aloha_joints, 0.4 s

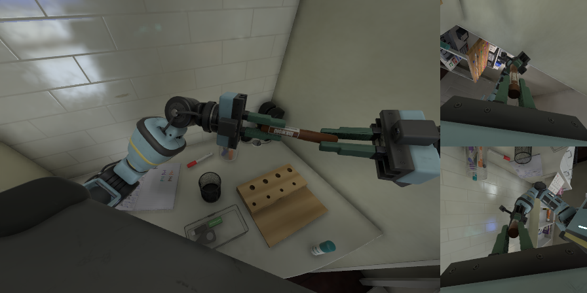R joints 121 66 -92 121 -26 34 -79, 436 -105 373, 6 96 -26, -97 0 -25, 20. L joints 65 25 -31 119 -80 51 -107, 434 -11 373, 1 -100 1, 27 2 96, 19. Torso joints 417. Base. Head 19 48. Camera 183 25 573, 63 22 -74, 32 -95 0
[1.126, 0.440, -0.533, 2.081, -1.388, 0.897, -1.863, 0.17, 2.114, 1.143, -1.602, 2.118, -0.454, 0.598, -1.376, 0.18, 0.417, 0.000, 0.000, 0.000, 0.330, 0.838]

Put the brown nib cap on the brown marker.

[1.110, 0.455, -0.514, 2.089, -1.359, 0.906, -1.881, 0.00, 2.115, 1.123, -1.607, 2.125, -0.460, 0.579, -1.369, 0.00, 0.417, 0.000, 0.000, 0.000, 0.327, 0.837]
